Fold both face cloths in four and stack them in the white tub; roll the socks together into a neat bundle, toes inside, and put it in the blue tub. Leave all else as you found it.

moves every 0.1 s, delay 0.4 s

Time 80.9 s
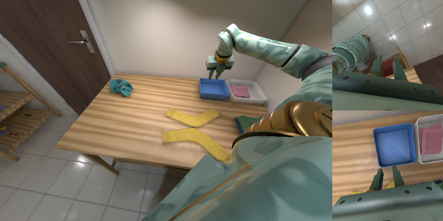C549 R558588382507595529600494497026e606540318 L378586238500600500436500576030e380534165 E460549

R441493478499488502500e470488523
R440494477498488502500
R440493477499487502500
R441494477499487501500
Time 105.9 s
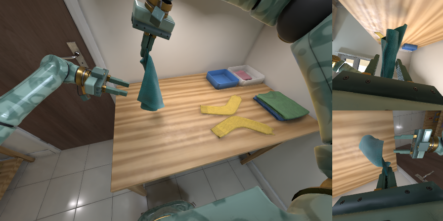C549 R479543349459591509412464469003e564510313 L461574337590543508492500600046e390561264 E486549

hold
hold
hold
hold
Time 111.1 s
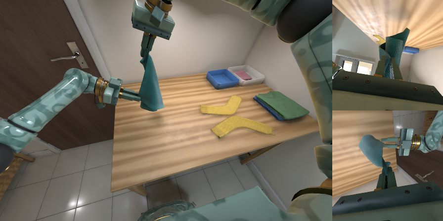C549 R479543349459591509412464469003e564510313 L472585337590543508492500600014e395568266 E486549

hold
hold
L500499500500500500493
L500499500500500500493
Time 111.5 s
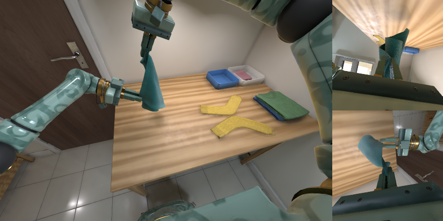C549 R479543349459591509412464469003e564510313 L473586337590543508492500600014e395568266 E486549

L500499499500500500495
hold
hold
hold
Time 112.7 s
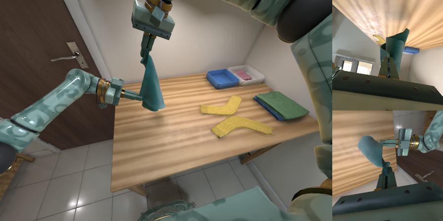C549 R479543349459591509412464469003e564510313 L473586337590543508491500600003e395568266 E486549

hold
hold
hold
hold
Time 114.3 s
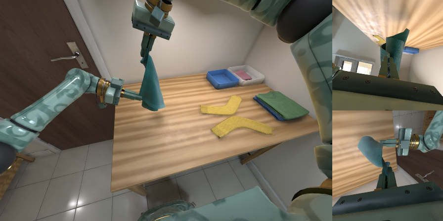C549 R479544351458590510411461476003e565512313 L471584339588546510490498600003e395565268 E486549

R506512530488530510500 L473478530508492516500
R506512531488530510500 L474479531509492516500
R506512531487530510500 L474479531509492516500
R505512530488530509500 L474479530508492516500
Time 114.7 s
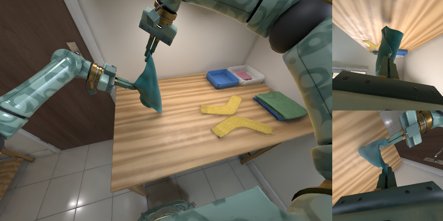C549 R481549363451587512415450518003e565518315 L461577351576561522483485597003e395553272 E486549

R505511528489529509500 L475479528508492515500
R505510525490526508500 L478481526508493514500
R504507520492520507500 L483485521506495511500
R503505514494515505500 L487489514504496508500
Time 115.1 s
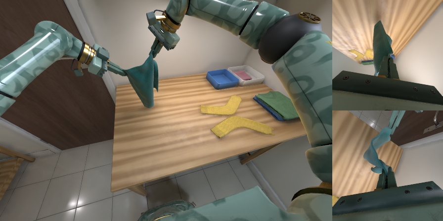C549 R483554376446582518441447562003e564525317 L449568364556574538478469593003e400542276 E486549

R501502508497508502500 L493494507503498505500
hold
R500499499500501500500
hold
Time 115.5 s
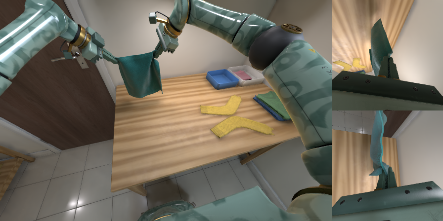C549 R485559387444579526472453584003e561528318 L441561375539579548478457588003e405535279 E486549

hold
hold
hold
hold
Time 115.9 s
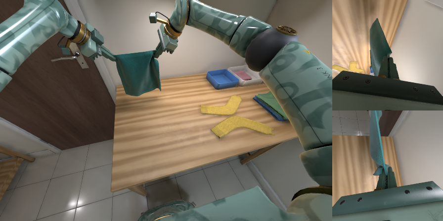C549 R485559388445579527477455586003e561528318 L439560376535579550478455586003e406535279 E486549

hold
hold
hold
hold
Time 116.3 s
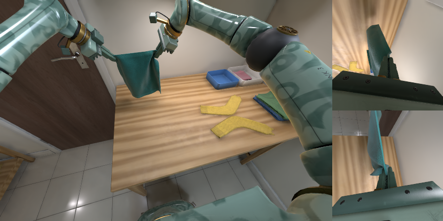C549 R485559388445579527477455586003e561528318 L439561376536579550478455587003e406535279 E486549

hold
hold
hold
hold
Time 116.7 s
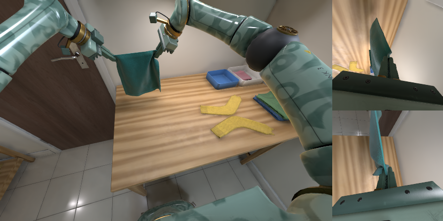C549 R485559388445579527477455586003e561528318 L439561376536579550478455587003e406535279 E486549

hold
hold
hold
hold
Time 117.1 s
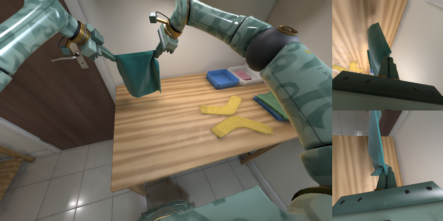C549 R485559388445579527477455586003e561528318 L439561376536579550478455587003e406535279 E486549

hold
hold
hold
hold
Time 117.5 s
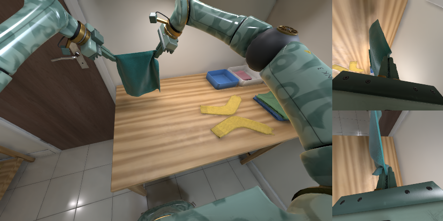C549 R485559388445579527477455586003e561528318 L439561376536579550478455587003e406535279 E486549

hold
hold
hold
hold
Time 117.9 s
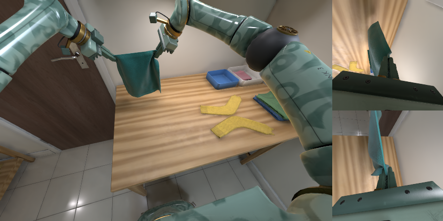C549 R485559388445579527477455586003e561528318 L439561376536579550478455587003e406535279 E486549

hold
hold
hold
hold
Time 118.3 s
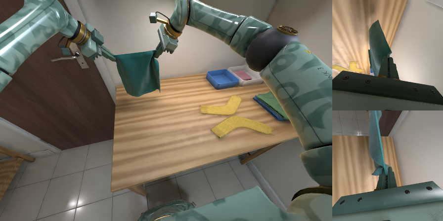C549 R485559388445579527477455586003e561528318 L439561376536579550478455587003e406535279 E486549

hold
hold
hold
hold
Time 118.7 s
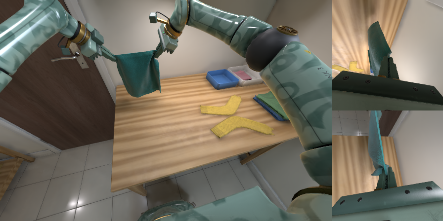C549 R485559388445579527477455586003e561528318 L439561376536579550478455587003e406535279 E486549

hold
hold
hold
hold
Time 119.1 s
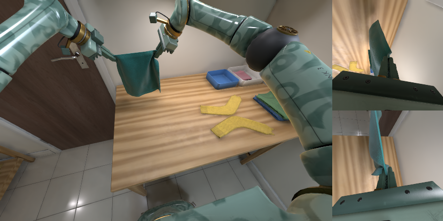C549 R485559388445579527477455586003e561528318 L439561376536579550478455587003e406535279 E486549

hold
hold
hold
hold
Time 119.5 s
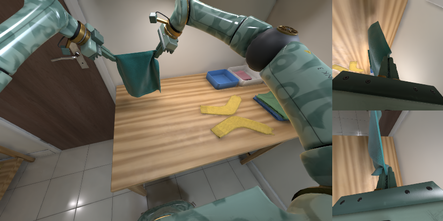C549 R485559388445579527477455586003e561528318 L439561376536579550478455587003e406535279 E486549

hold
hold
hold
hold
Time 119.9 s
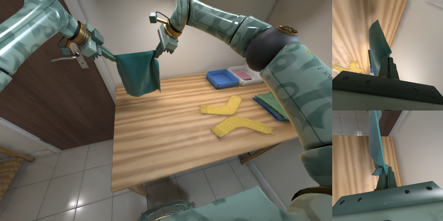C549 R485559388445579527477455586003e561528318 L439561376536579550478455587003e406535279 E486549

hold
hold
hold
hold
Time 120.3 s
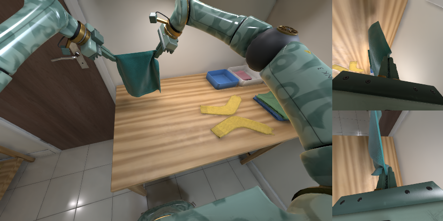C549 R485559388445579527477455586003e561528318 L439561376536579550478455587003e406535279 E486549

hold
hold
R504506487499500500500 L503505487
R508513473498500500500 L506512473499499500500e471507484
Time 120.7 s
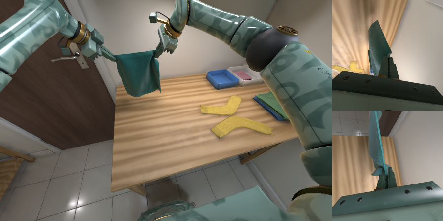C549 R485559388445579527477455586003e561528318 L439561376536579550478455587003e406535279 E486549

R511518461497500500500 L509518461498500499500e465509478
R513520455497500500500 L510521454497500499500
R514522452496500500500 L510523451496500499500
R514523452496500500500 L511524451496500499500
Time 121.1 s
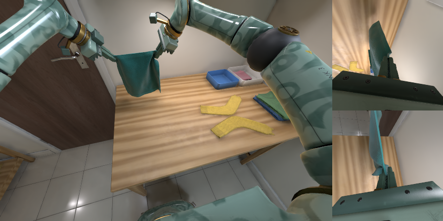C549 R486561384445579526477455587003e568529317 L440562372535579550478455586003e399536276 E486549

R513524453496500500500 L511525453496501499500
R513525454496500499500 L510527454496501499500
R512529457496500499500 L509531457496500499500
R511534460496499499500 L509535460497500499500
